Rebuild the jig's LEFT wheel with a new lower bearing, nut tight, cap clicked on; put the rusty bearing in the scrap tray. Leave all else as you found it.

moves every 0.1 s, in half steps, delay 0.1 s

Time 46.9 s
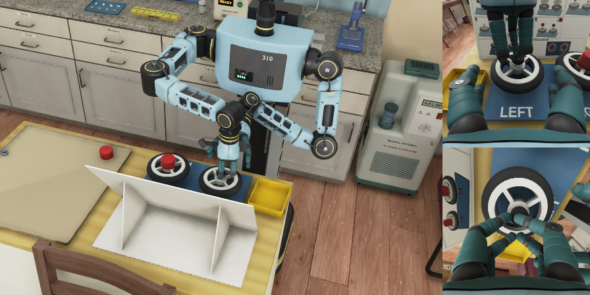C540 R514751520500600499492501600003t519485631i519504625m481508628r481493628e455697569 L516751537471537412405500532112t519566631i519434631m481434631r481566631e600760570

R483508522503346501500t500502500i500509505m500505502r500495502
R481508519503346501500t499501499i500510505m500504501r500496501
R478508514503346501500t499501499m500503501r500497501
R473508510502346499500r500497501
R473508505502346499500t500502500i500509505m500499500r500499500
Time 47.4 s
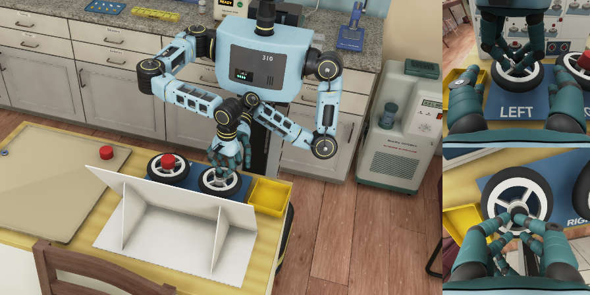C540 R512751524499600499410500543004t519484631i519504625m481514630r481487630e451697571 L516751537471537412405500532112t519566631i519434631m481434631r481566631e600760570

R474508500503346501500t500506498i500505503m500495498r500505498
R475508494501348502500t500508497i500502502m500491496r500509496
R478508491501348502500t500507498i500503503m500494498r500507498
R482508486501348502500
R484506482503346501500t500505499i500504504m500501501r500500501
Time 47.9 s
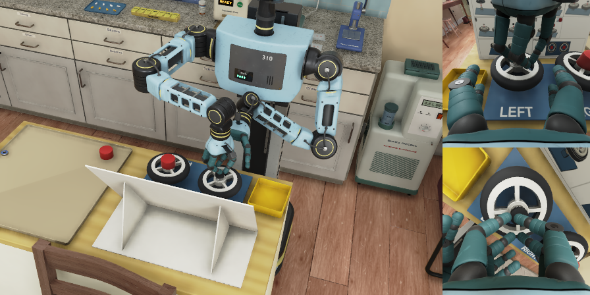C540 R507751524500600499417499444003t519485630i519504625m481508628r481492628e448697573 L516751537471537412405500532112t519566631i519434631m481434631r481566631e600760570

R489506479501346502500t499504499i500506504m500503501r500497501
R492506476501350502500t499503499i500508504m500504501r500496501
R496508479501368502500t499502499i500508504m500505501r500495501
R501508483501392502500i500509505m500504502
R503506489501428502500i500510505r500497501
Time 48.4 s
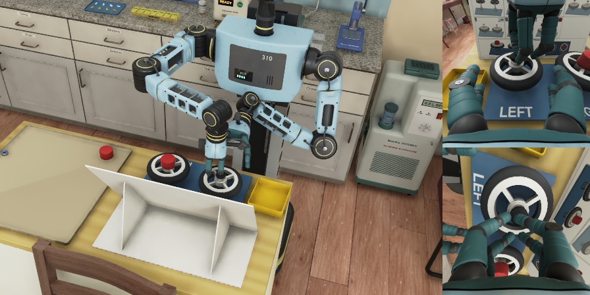C540 R505751520501600499504499400003t519485631i519504625m481511629r481489629e449696572 L516751537471537412405500532112t519566631i519434631m481434631r481566631e600760570

Ri500509505m500501501r500499501
Rt500504499i500507504m500498499r500501500
Ri500506504r500502499
hold
Ri500507504
